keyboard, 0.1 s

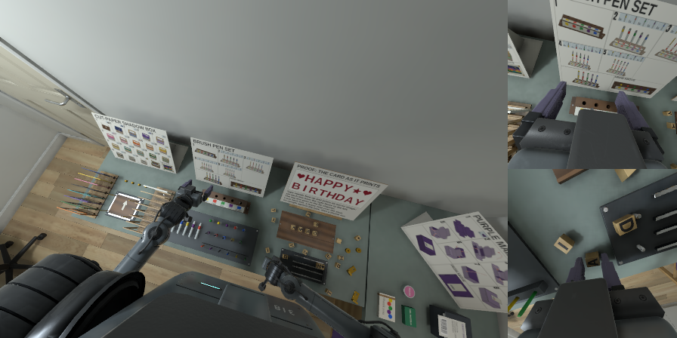R 88 982 -184, 1 100 0, 90 0 -45, 33. L -250 777 173, 18 74 65, 96 0 -26, 94. Base. Camera 1006, 0 95 31, 100 0 0

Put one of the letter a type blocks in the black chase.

R> x15
